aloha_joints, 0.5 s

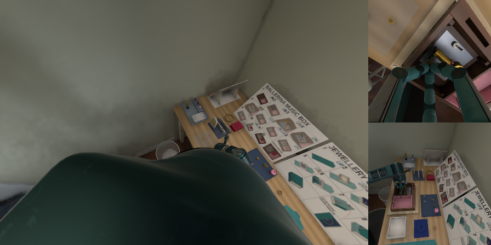R joints 30 -5 112 42 -105 98, 342 -73 834, 0 0 -100, -45 -89 0, 4, tips 0 -11 153, 9 5 152, -9 5 152. Torso joints 730. Base. Camera 88 29 1607, 43 22 -88, 45 -89 0
[0.531, -0.087, 1.956, 0.725, -1.836, 1.710, 0.03, 0.000, -0.011, 0.153, 0.009, 0.005, 0.152, -0.009, 0.005, 0.152, 0.730, 0.000, 0.000, 0.000]

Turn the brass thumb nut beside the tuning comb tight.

[0.481, -0.208, 2.045, 0.557, -1.415, 2.218, 0.03, 0.000, -0.010, 0.153, 0.009, 0.005, 0.152, -0.009, 0.005, 0.153, 0.730, 0.000, 0.000, 0.000]
